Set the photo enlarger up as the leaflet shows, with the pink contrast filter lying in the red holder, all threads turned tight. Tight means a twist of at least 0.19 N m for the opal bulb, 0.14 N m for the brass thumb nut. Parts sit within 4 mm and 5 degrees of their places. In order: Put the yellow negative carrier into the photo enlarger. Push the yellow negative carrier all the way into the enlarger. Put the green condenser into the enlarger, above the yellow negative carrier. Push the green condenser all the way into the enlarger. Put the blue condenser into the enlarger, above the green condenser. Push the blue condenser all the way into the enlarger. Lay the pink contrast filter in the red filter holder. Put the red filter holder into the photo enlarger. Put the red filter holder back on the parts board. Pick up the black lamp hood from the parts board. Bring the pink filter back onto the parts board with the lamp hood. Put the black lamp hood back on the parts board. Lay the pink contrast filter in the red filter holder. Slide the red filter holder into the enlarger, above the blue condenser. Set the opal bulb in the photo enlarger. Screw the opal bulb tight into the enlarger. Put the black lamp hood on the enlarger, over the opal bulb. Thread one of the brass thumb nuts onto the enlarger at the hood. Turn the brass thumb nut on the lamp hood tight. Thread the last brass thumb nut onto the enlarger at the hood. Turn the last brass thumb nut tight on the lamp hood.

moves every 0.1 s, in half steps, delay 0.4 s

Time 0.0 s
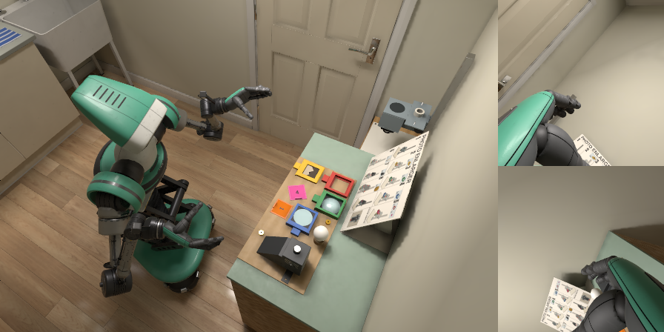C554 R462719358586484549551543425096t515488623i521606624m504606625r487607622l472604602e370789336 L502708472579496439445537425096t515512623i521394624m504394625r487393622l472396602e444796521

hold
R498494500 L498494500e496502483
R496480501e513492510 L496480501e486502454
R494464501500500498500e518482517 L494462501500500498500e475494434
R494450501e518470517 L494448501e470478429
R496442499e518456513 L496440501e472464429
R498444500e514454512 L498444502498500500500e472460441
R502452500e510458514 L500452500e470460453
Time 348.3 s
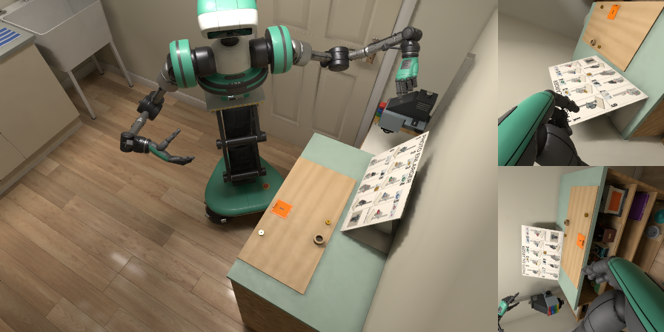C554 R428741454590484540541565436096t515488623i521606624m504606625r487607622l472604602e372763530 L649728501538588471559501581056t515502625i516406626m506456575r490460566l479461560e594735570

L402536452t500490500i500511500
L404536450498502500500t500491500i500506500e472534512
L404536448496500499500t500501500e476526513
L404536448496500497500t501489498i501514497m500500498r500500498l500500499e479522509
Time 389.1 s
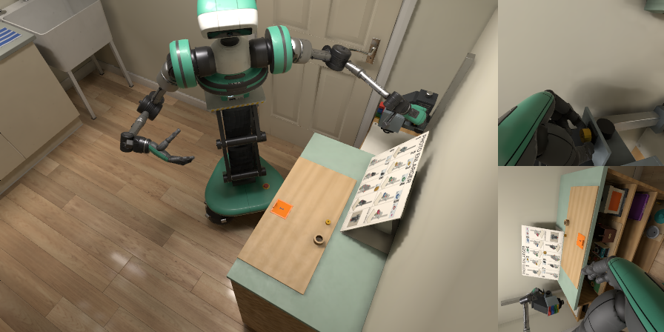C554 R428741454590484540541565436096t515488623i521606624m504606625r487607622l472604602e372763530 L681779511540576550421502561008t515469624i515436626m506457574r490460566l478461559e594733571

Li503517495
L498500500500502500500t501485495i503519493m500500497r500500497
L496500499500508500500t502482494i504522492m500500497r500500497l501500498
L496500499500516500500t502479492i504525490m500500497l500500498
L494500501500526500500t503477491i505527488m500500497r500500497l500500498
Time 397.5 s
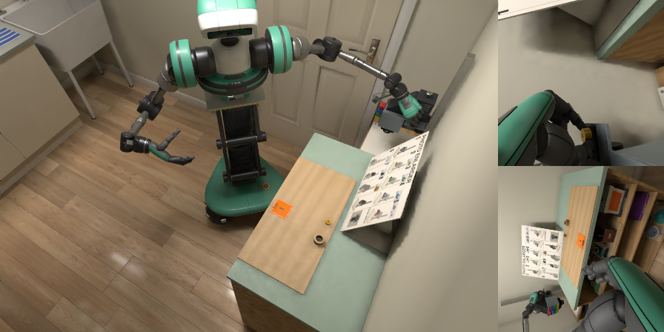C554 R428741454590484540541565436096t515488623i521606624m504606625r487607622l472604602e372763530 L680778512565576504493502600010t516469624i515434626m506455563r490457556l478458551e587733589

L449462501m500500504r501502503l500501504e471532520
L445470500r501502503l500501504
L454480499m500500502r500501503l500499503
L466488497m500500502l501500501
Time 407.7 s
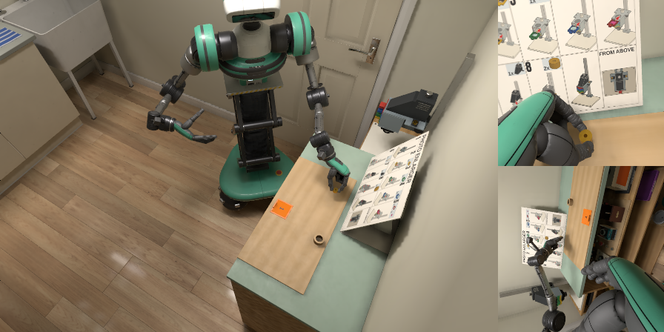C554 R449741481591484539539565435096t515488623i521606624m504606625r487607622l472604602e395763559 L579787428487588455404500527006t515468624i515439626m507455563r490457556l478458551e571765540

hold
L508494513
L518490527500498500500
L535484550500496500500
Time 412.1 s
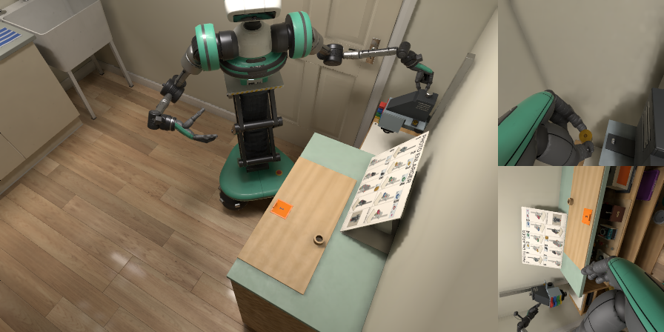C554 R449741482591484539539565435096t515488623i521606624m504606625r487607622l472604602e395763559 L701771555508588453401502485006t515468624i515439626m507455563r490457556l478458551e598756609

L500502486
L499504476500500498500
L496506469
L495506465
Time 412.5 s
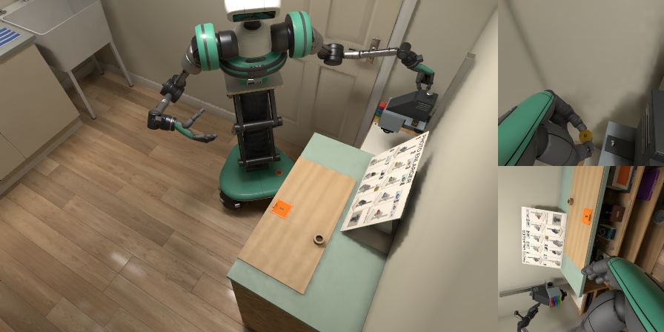C554 R449741482591484539539565435096t515488623i521606624m504606625r487607622l472604602e395763559 L701771554509588453401502485006t515468624i515439626m507455563r490457556l478458551e599755609

L497506465498500500500
L498506471
L497508479
L499510490
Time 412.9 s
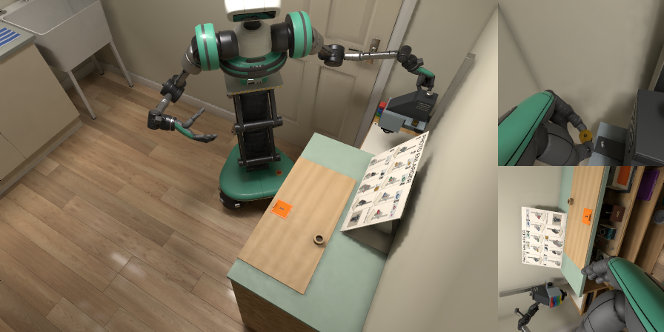C554 R449741482591484539539565435096t515488623i521606624m504606625r487607622l472604602e395763559 L701772550510588454401503485006t515468624i515439626m507455563r490457556l478458551e599755607

L499512496
L500512500
L500512500
L500512500
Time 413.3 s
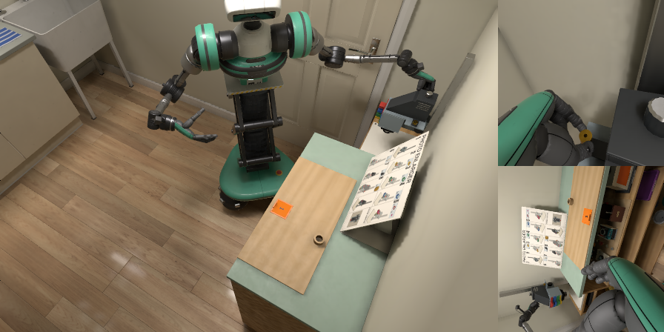C554 R449741482591484539539565435096t515488623i521606624m504606625r487607622l472604602e395763559 L700774544510588453401503485006t515468624i515439626m507455563r490457556l478458551e600756605

L500514500
L500512500
L500510500
hold
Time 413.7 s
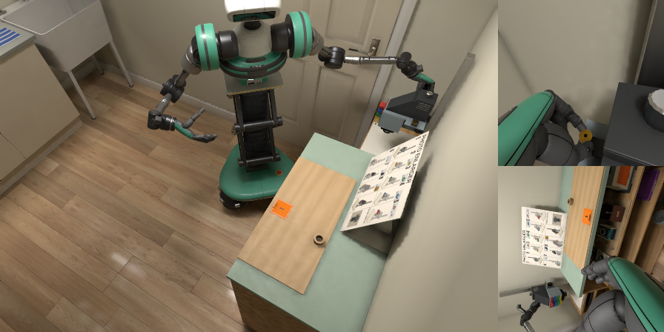C554 R449741482591484539539565435096t515488623i521606624m504606625r487607622l472604602e395763559 L700777544510588453401503485006t516468624i515439626m507455563r490457556l478458551e599757604

hold
hold
L502502500500506500500
L502500500500516500500
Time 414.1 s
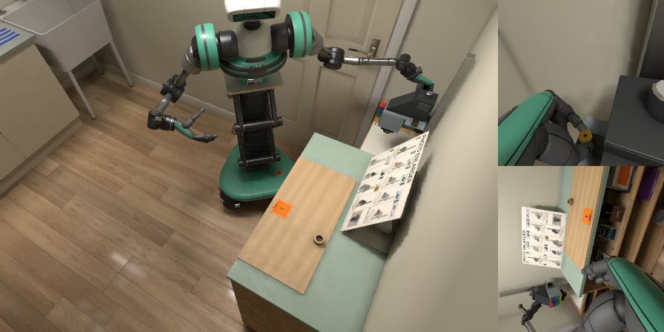C554 R449741482591484539539565435096t515488623i521606624m504606625r487607622l472604602e395763559 L700779544510588453401503485006t516468624i515439626m507455563r490457556l478458551e599757604

L504500499500528500500
L504502499500534500500
L504500499500538498500
L504500499500538498500
L504500499500532500500
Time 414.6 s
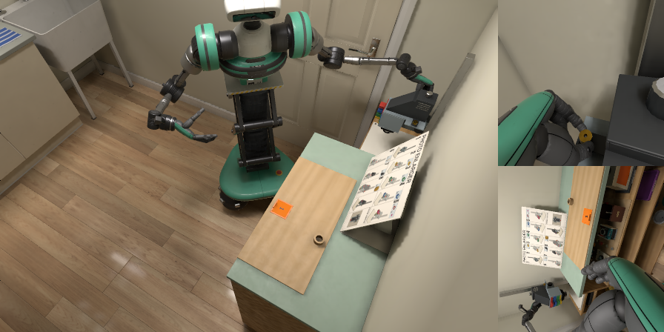C554 R449741482591484539539565435096t515488623i521606624m504606625r487607622l472604602e395763559 L700779544507588452401503490006t516468625i515439626m507455563r490457556l478458551e599757605

L502502498500522500500
L502500498500512500500
hold
hold
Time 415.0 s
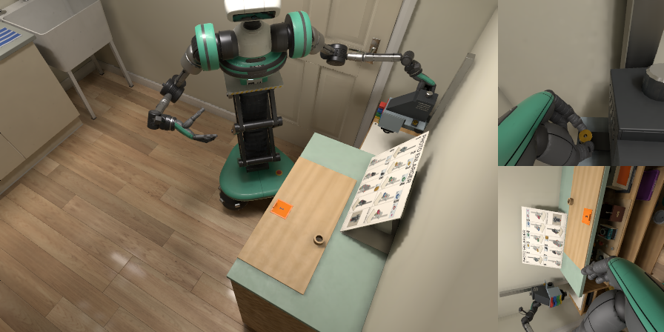C554 R449741482591484539539565435096t515488623i521606624m504606625r487607622l472604602e395763559 L700779544494588452402503518006t516468625i515439626m507455563r490457556l478458551e603752605

L500502498t500493498i501507498
Lt500497499i500502499
Lt500501500i500499500
Lt500501500i500499500
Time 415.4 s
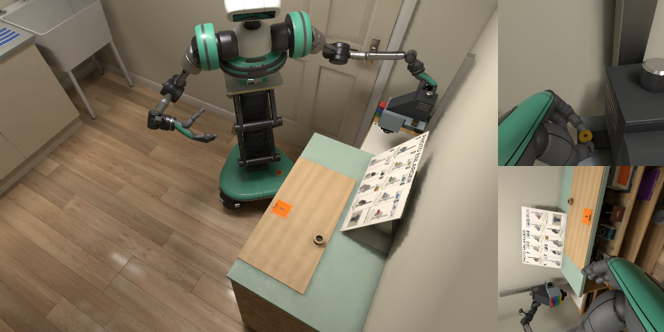C554 R449741482591484539539565435096t515488623i521606624m504606625r487607622l472604602e395763559 L700779544490587453403503526007t516469625i515439626m507455563r490457556l478458551e604751605

Lt500502500i500498500
Lt500502500i499497500
Lt500502500
Lm500500501
L498498502t500499500i500499500m500499503r500501502l500501501
L485498504m500502507r500502506l501502506
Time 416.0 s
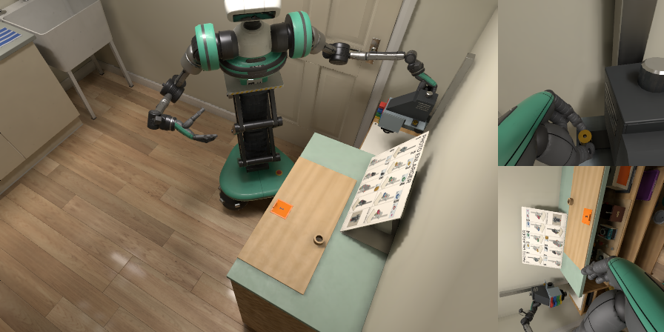C554 R449741482591484539539565435096t515488623i521606624m504606625r487607622l472604602e395763559 L700779544490588453403503526011t516471625i515437626m507455563r490457556l478458551e604751604

L473498504t499499500i500501500m500502508r500502504l500502504e483508522
L473500494t499499500r500502507
L479500481i501506499m500501503l500500502
L492500473i502511498m499500502
L510500475i502512498
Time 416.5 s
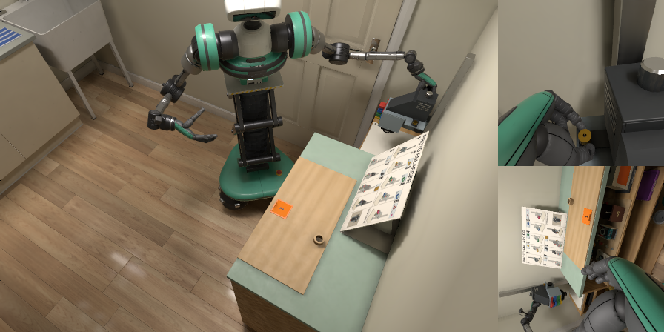C554 R449741482591484539539565435096t515488623i521606624m504606625r487607622l472604602e395763559 L699779544490588453403503526012t516471625i515432626m507456567r490459559l478460554e603752606

L526498488i501509498l501500502
L534500501i500501500m500500501r500500501
L535500511i499498500m500500501l500500502
L532498519i499496501m500500501
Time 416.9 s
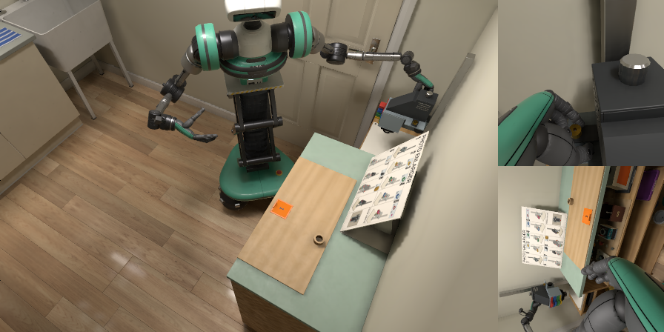C554 R449741482591484539539565435096t515488623i521606624m504606625r487607622l472604602e395763559 L696779540490588453403503526010t515471625i515435626m506457572r490460564l478460557e603752606

L525498524
L522498529m500500501
L507500533t494489498
L490500531t493484497
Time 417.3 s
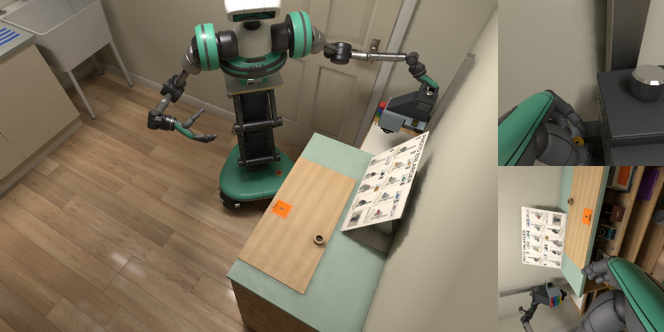C554 R449741482591484539539565435096t515488623i521606624m504606625r487607622l472604602e395763559 L702779541490587453404503526012t518474625i516438625m506457573r490460565l479460558e607749602

L476502515t494482496
L471500494t499493498
L468498485t501501500l501501501
L468498483t502505502
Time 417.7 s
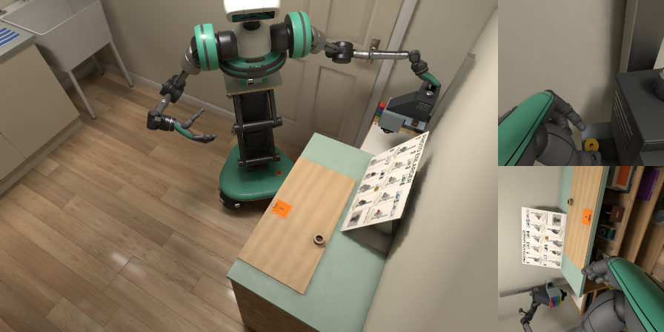C554 R449741482591483539540565435096t515488623i521606624m504606625r487607622l472604602e395763559 L704779546490587453403503526016t516478626i515436626m506457574r490460566l478460559e606749604

L474500482
L480502473t501503501i501506499
L492502471i502511498
L508500475i502513498
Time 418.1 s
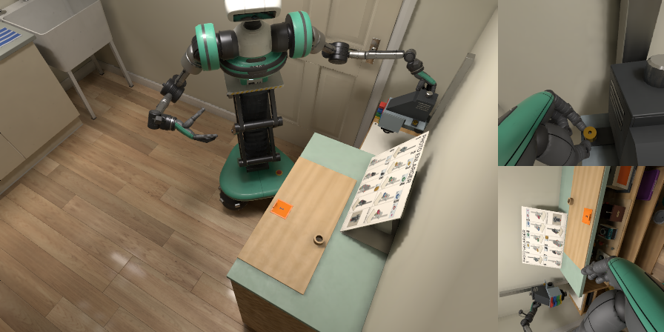C554 R449741482591484539539565435096t515488623i521606624m504606625r487607622l472604602e395763559 L699779545491588453403504525007t514467623i514432626m506457574r490460566l479461559e602752607

L526498488i501509498
L534500501i499501500
L535500511i499497501
L532498517i499496501
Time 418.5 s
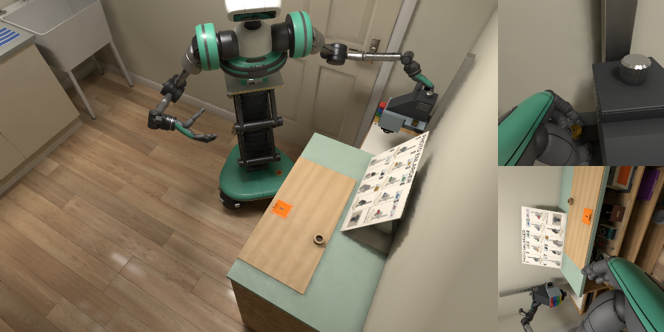C554 R449741482591484539539565435096t515488623i521606624m504606625r487607622l472604602e395763559 L696779540490588453403503526010t515471625i515435626m506457574r490460566l479461560e603753605

L525498524
L522498531t496493499
L507498535t494488498
L490500531t493483497
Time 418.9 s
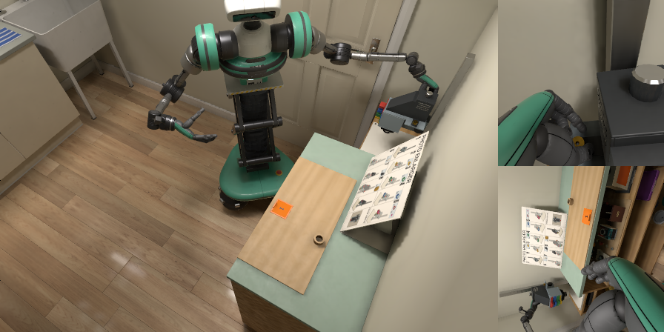C554 R449741482591484539539565435096t515488623i521606624m504606625r487607622l472604602e395763559 L702779540490587453403503526010t516472625i515438625m506457574r490460566l479461560e606750602

L476502513t496482496
L469502493t499494498
L468498485t501502501
L468498485e486510516
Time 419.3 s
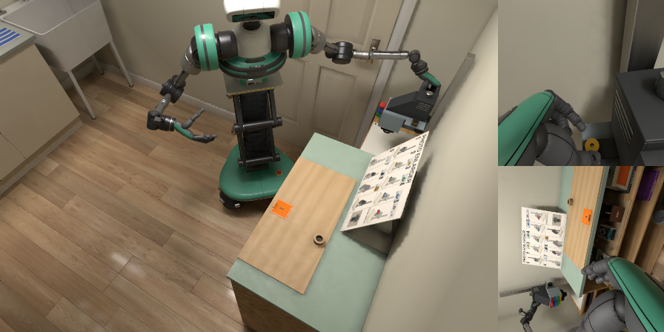C554 R449741481591483539540565435096t515488623i521606624m504606625r487607622l472604602e395763559 L704778545490587453403503526020t517481626i515436626m506457574r490460566l479461560e607748602

L475498480t501504501
L480502473t501502500
L492500469i502511498
L508500473i502513497
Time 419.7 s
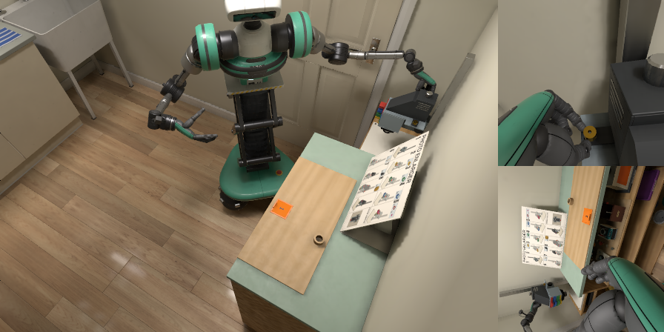C554 R449741482591484539539565435096t515488623i521606624m504606625r487607622l472604602e395763559 L699779546491588453403503525008t514468624i514432626m506457574r490460566l479461560e602752607

L526498488i501510497
L534500501i500501500
L535500513i499497501
L530498518
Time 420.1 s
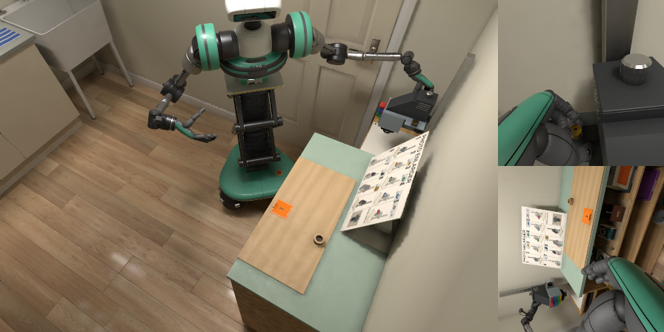C554 R449741482591484539539565435096t515488623i521606624m504606625r487607622l472604602e395764559 L696779540490588453403503526010t515470624i515434626m506457574r490460566l479461560e603752606

L527498524
L522498529t496494499
L507500535t493489498
L491500533t493484497
